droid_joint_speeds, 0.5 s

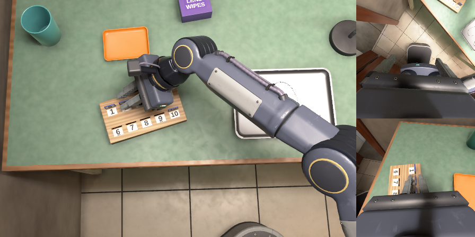R joints 4 71 12 36 15 59 -80, 734 -60 41, 24 67 -70, 94 -34 0, 16. L joints -31 21 1 64 -18 104 29, 434 103 352, 0 0 -100, 0 -100 0, 110. Torso joints 431. Camera 504 -31 843, 15 -12 -98, -61 -79 0

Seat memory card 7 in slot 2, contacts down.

[-0.05, -0.32, 0.00, 0.27, -0.01, 0.02, 0.12, 0.51, 0.00, 0.00, 0.00, 0.00, 0.00, 0.00, 0.00, 0.00, 0.000]
